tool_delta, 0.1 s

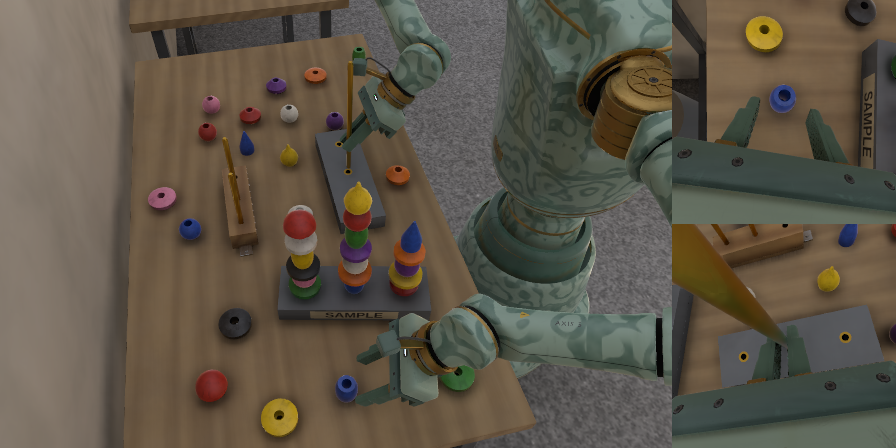R 22 707 771, -63 77 -14, -22 1 98, 9. L 43 763 315, -64 77 3, 5 1 100, 54. Base. Camera 826, 0 78 62, 100 0 0

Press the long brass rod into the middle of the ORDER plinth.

R489501512500500500491 L500500500 B500500500
